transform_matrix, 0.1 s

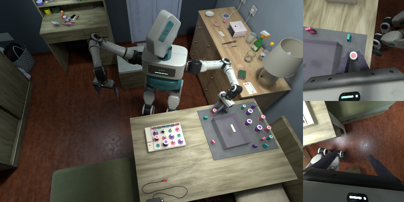R 381 -355 252, 0 0 -100, 0 -100 0, 128. L 240 471 66, 28 -33 -90, -77 -64 0, 30. Base. Camera 1007 124 1375, -49 -12 -86, -22 98 -1
right matrix: 1.000 -0.001 0.001 0.381 -0.001 -1.000 0.000 -0.355 0.001 0.000 -1.000 0.252; gripper: 0.128
left matrix: 0.578 -0.767 0.279 0.240 -0.691 -0.642 -0.333 0.471 0.434 0.000 -0.901 0.066; gripper: 0.030
base: 0.000 0.000 0.000

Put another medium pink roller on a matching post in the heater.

left matrix: 0.581 -0.767 0.272 0.241 -0.688 -0.642 -0.338 0.470 0.434 0.009 -0.901 0.076; gripper: 0.020
